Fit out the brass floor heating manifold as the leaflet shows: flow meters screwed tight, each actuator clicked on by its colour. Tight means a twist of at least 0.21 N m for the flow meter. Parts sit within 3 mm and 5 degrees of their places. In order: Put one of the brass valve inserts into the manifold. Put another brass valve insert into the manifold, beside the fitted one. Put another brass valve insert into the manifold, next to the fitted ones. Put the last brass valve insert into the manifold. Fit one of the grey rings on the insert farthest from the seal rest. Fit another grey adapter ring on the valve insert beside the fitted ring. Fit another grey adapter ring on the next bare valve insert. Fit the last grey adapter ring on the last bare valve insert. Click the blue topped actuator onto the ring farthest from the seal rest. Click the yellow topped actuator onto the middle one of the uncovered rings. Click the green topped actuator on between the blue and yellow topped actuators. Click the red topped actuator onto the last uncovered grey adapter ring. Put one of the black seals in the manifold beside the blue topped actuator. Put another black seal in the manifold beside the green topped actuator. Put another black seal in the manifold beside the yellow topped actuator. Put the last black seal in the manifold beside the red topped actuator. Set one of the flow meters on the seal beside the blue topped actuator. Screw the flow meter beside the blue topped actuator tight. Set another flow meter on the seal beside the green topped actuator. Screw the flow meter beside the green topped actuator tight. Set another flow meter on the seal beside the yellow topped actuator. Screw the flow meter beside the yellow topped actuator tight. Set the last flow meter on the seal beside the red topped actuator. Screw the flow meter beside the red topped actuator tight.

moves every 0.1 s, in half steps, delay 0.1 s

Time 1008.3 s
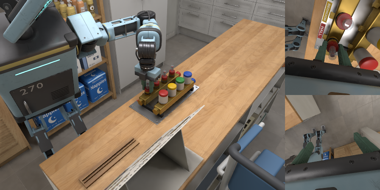C540 R339608336499600500420500440110e276561379 L502669451501600500570500428030e502616528

L500500500500610500500
L500500500500610500500
L500500500500610500500
L500500500500610502500
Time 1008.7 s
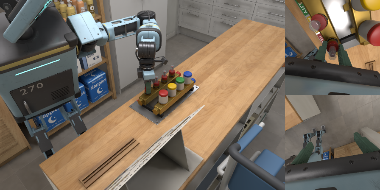C540 R339608336499600500420500440110e276561379 L502669451501600500495500400030e502616528

L500500500500610502500
L500500500500610500500
L500500500500610500500
L500500500500610500500
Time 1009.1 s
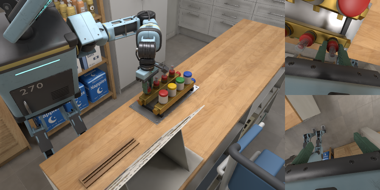C540 R339608336499600500420500440110e276561379 L502669451501600500423501436030e502617528

L500500500500610500500
L500500500500610500500
L500500500500610500500
L500500500500610500500
